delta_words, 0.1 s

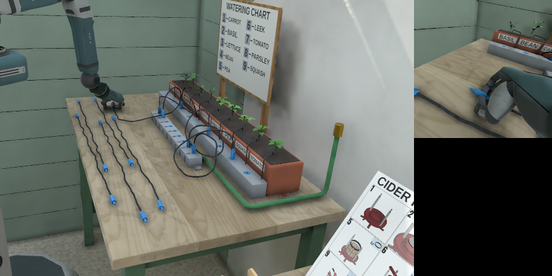R -389 611 1701, -23 87 43, 91 3 42, 2, tips 18 35 105, 19 58 106, 7 44 67. Base. Camera 1427, 2 39 92, 100 -6 0

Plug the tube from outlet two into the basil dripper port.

R left 1 up 4 near 2 tipaway 0 close 1t502510496i502490496m500500497 B500500500
